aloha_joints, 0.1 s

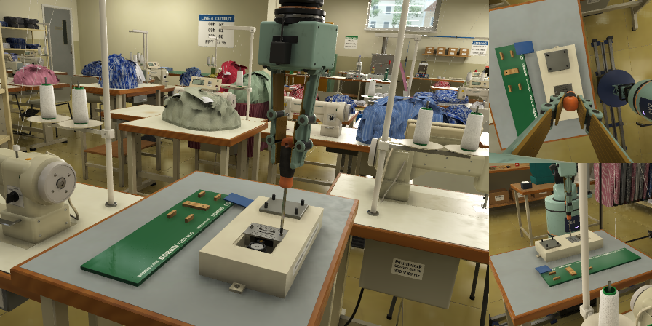R joints 22 19 122 0 39 86, 569 -221 226, 0 0 -100, -95 31 0, 32. Torso joints 153. Base. Camera 377 505 417, 35 -90 -28, -93 -38 5
[0.388, 0.327, 2.133, -0.005, 0.683, 1.503, 0.18, 0.153, 0.000, 0.000, 0.000]

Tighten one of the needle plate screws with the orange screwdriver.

[0.390, 0.328, 2.135, -0.004, 0.681, 1.858, 0.00, 0.152, 0.000, 0.000, 0.000]
